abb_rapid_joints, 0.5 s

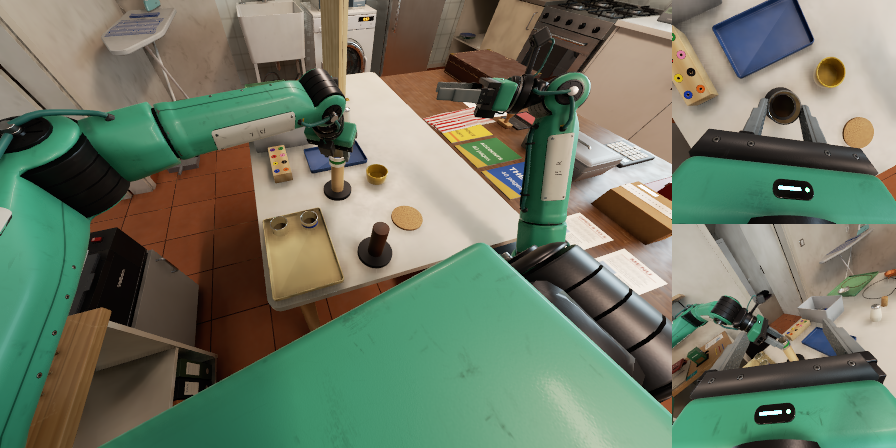R joints 4 47 45 113 -69 75 -18, 481 -486 1102, 71 70 -7, 66 -70 -26, 110. L joints 97 -10 -93 76 -101 67 44, 578 -275 945, 33 -32 -89, -72 -69 -1, 47. Torso joints 537. Camera 120 -37 1319, 53 -27 -80, -46 -89 0
T_ROB_R: MoveAbsJ [4.1,46.9,45.1,113.1,-68.6,75.0,-18.2], vmax, fine, tool0;
T_ROB_R: g_MoveTo 110.0;
T_ROB_L: MoveAbsJ [97.2,-9.9,-93.0,75.9,-101.2,67.2,43.6], vmax, fine, tool0;
T_ROB_L: g_MoveTo 47.0;
Set_torso [537.0];

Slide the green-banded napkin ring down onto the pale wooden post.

T_ROB_L: MoveAbsJ [92.9,-10.2,-96.7,76.0,-105.3,63.5,45.3], vmax, fine, tool0;
T_ROB_L: g_MoveTo 35.7;
